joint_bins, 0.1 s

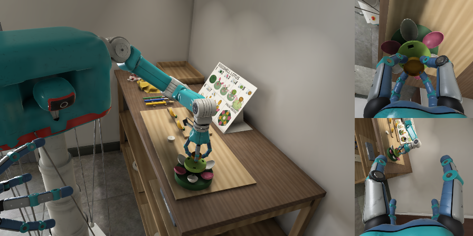R joints 79 70 -82 87 -3 60 154, 490 -176 429, -7 97 -24, 92 15 37, 126, tips 0 -73 123, 72 0 123, 0 72 123, -72 0 123. L joints 16 50 -14 107 -125 104 155, 390 402 132, -1 -1 -100, -61 79 0, 37, tips 0 25 122, 25 0 123, 0 -25 123, -25 0 123. Torso joints 601. Base. Camera 863 -262 769, -58 64 -51, 71 70 8

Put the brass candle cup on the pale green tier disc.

128 128 128 128 128 128 128 255 128 128 128 128 128 128 128 128 128 128 128 128 127 128 128 127 127 127 127 45 128 128 128 128 128 128 128 128 128 128 128 128 128 128 128 128
